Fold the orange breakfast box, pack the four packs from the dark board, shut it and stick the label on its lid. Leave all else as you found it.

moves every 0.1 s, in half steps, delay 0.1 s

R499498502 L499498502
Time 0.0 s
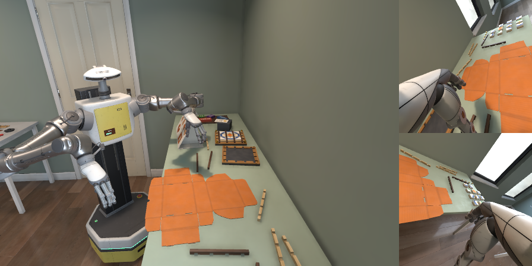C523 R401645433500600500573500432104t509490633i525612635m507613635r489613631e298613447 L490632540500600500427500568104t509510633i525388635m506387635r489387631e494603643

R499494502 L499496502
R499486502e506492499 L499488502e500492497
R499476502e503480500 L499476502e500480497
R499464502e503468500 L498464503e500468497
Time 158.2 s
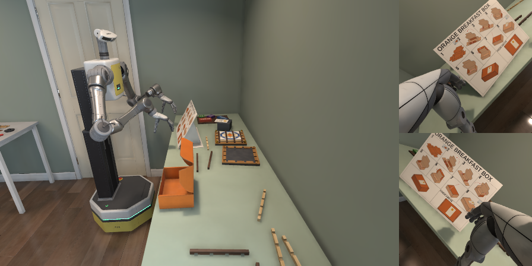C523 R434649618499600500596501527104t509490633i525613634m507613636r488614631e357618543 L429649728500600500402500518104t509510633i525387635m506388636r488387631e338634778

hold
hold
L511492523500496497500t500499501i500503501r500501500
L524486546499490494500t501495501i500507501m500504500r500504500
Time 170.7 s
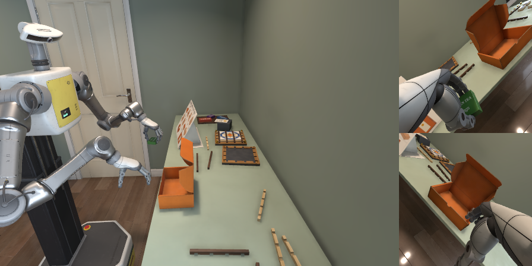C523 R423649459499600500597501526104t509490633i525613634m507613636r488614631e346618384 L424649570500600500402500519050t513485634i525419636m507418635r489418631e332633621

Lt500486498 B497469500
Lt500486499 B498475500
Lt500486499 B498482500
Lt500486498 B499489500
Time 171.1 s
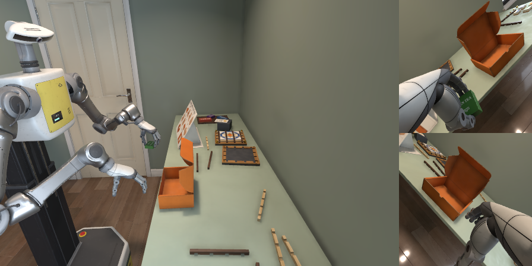C523 R422649445499600500597501526104t509490633i525613634m507613636r488614631e345618369 L423648556500600500402500519050t513485634i525419636m507418635r489418631e331633606

Lt500486498
Lt500486498
Lt499486498
Lt499486498
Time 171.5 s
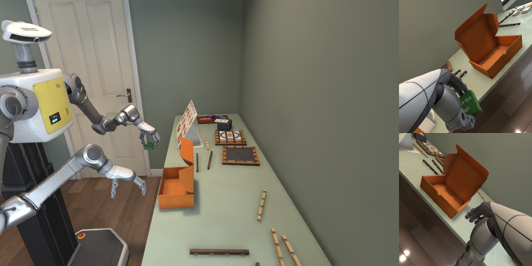C523 R422649443499600500597501526104t509490633i525613634m507613636r488614631e345618368 L423649554500600500402500519050t513485634i525419636m507418635r489418631e331633605

Lt499486498
Lt499486498
Lt499486498
Lt499486498
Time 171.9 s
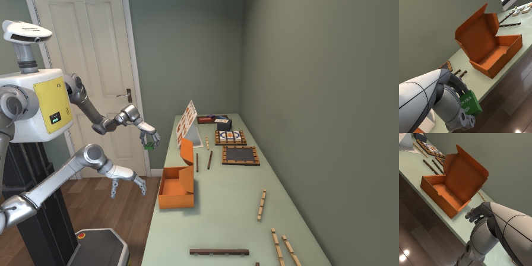C523 R422649443499600500597501526104t509490633i525613634m507613636r488614631e345618368 L423649554500600500402500519050t513485634i525419636m507418635r489418631e331633604

Lt499486498
Lt499486498
Lt499486498
L506500485500498500500t499486498
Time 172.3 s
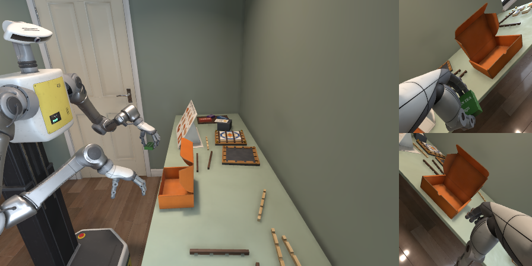C523 R422649443499600500597501526104t509490633i525613634m507613636r488614631e345618368 L423649554500600500402500519050t513485634i525419636m507418635r489418631e331633604

L519502462500494500500t499486498
L536506432500490500500t499486498
L550510405500488500500t499486498
L560512388500486500500t499486498
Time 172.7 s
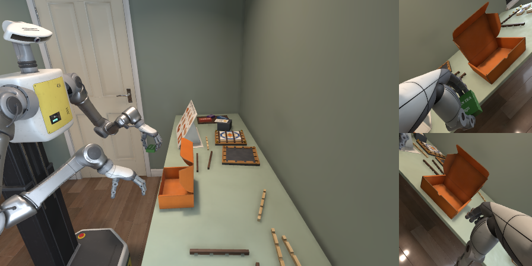C523 R422649443499600500597501526104t509490633i525613634m507613636r488614631e345618368 L428650545500600500401500514050t513485634i525419636m507418635r489418631e337636598

L563512383501486498500t499486498
L563510383501484498500t499486498
L562510382501484498500t499486498e582496399
L568512394498486499500t499486498e593474438
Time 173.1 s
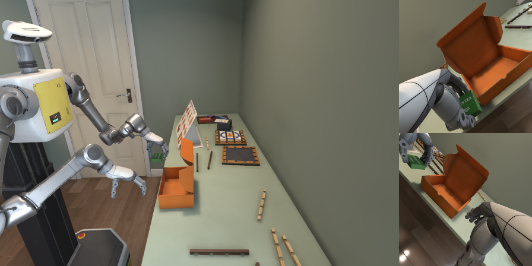C523 R422649443499600500597501526104t509490633i525613634m507613636r488614631e345618368 L443653518499600501400499502050t513485634i525419636m507418635r489418631e358640571

L576516417498490499500t499486498e600458473
L585520450498492499500t499486498r501503499e590454488
L587524481t499486498e579452502
L573534498t499486498e553464508
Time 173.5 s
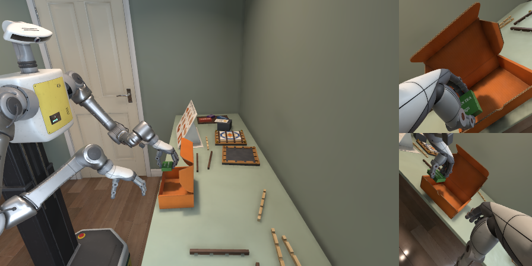C523 R422649443499600500597501526104t509490633i525613634m507613636r488614631e345618368 L460657505499600501400499496050t513485634i525419636m507418635r489418631e377631566

L549548507t499486498r500502500e524484505
L524564507t499486498e500502497
L508572506t499486498e486510495
L499574504t499486498e482512494
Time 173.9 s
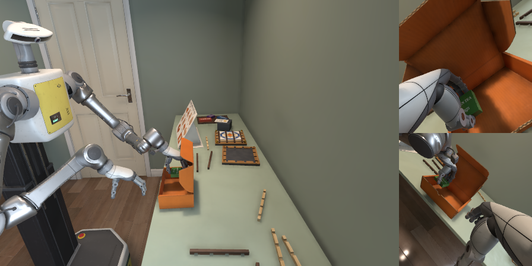C523 R422649443499600500597501526104t509490633i525613634m507613636r488614631e345618368 L467669505499600500400499496050t513485634i525419636m507418635r489418631e379629566

L497570505t499486498e485512494
L497558505t499486498e489508495
L497540505t499486498
L498522503t499486498
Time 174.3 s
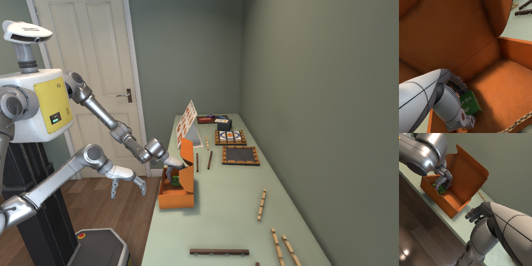C523 R422649443499600500597501526104t509490633i525613634m507613636r488614631e345618368 L467681505500600500400500496050t513485634i525419636m507418635r489418631e376631565

Lt499486498
Lt499486499
Lt499486499
Lt499486499i499507499
R498498486500502500500 Lt500493500i500503500m500501500r500501500
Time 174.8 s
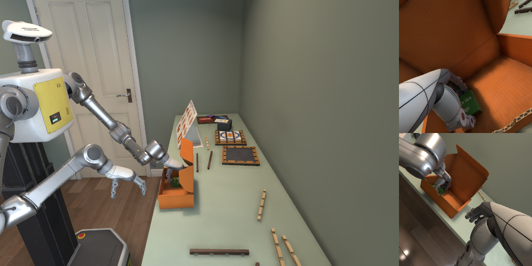C523 R422649443499600500597501526104t509490633i525613634m507613636r488614631e345618368 L467682505500600500400500496050t513485634i525420636m507419635r489418631e376631564

R496498458500506500500 Lt500500499i501500500m500499500r500499500
R495498435500510500500 L497488500i500499500
R494498422498512499500 L497468500t500501500m500499500r500499500
R492498418498514499500 L499442502i499499500m500499500r500499500
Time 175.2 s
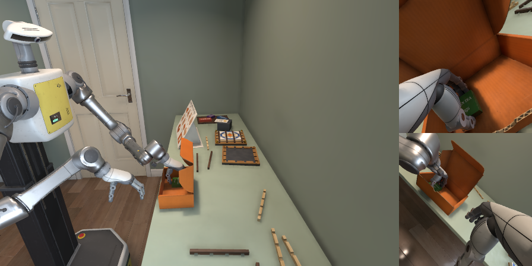C523 R422649433499600500598501521104t509490633i525613634m507613636r488614631e338613361 L467681505500600500400500496053t513487633i525418636m507417635r489417631e376631565

R490498417498514499500 L498424503t500501500i500498500m500498500r500498500
R486498419501514498500 L495416504t499504500i500494500m500494500r500494500
R483498420500514500500 L487418501i500492500m500493500r500493500e519486508
R478498421498514499500 L467432499t500501500e506494512
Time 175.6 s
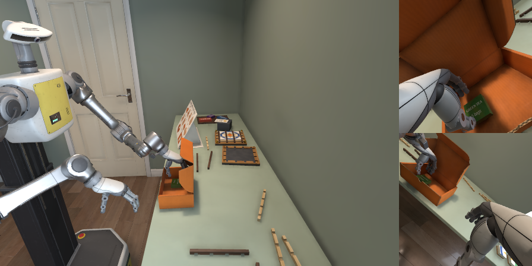C523 R420649418500600500599500513104t509490633i525613634m507613636r488614631e329606356 L467668505500600500400500496057t512489634i525415636m507414635r489414631e378630566

R473498420498514499500 L440450499
R467500422498514499500 L424462507t500498500r499499500
R463498425498514499500 L420462519501502498500
R460498428498514499500e440452484 L433452543500504497500
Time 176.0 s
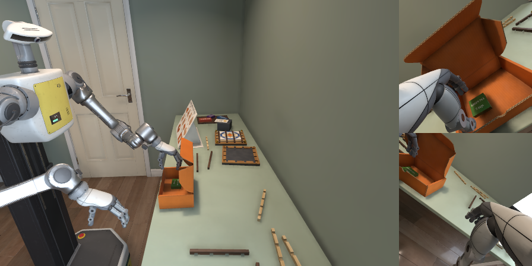C523 R415649402500600501600500503104t509490633i525613634m507613636r488614631e316597350 L457657505500600500400500496064t512490634i525409636m507410635r489409631e375631569

R459498429499514502500e442454488 L451438569501504496500
R461498433499514502500e446460493 L470428591501506496500
R466498441498512499500e451468500 L480422601500506493500
R474500460498508499500 L484418606500506493500
